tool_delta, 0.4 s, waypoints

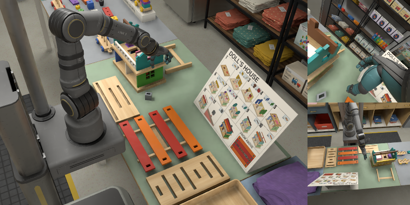R 26 890 1143, -5 99 12, 88 -2 48, 52, tips 12 7 104, 20 72 105, 6 72 105. Base. Camera 1103, 0 70 71, 100 0 0

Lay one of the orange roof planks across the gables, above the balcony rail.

R329492555501489504500t500500500i500500500m500500500 B500500500
